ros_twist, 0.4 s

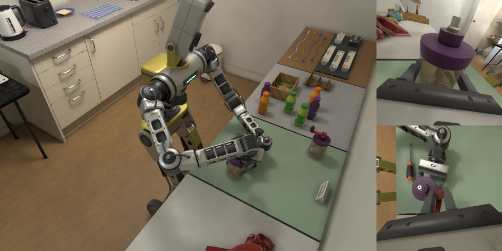R 481 -98 173, -7 49 -87, 99 17 1, 22. L 422 -93 54, -32 -93 -18, -94 33 0, 79. Base. Camera 701 -888 1079, -41 61 -68, 83 56 0

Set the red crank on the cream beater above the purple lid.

right_twist: {linear: {x: -0.078, y: -0.024, z: 0.014}, angular: {x: 0.00, y: 0.01, z: 0.14}}
right_gripper: {position: 0.000}
left_twist: {linear: {x: 0.000, y: 0.000, z: 0.000}, angular: {x: 0.00, y: 0.00, z: 0.00}}
left_gripper: {position: 0.069}
cmd_vel: {linear: {x: 0.000, y: 0.000}, angular: {z: 0.000}}
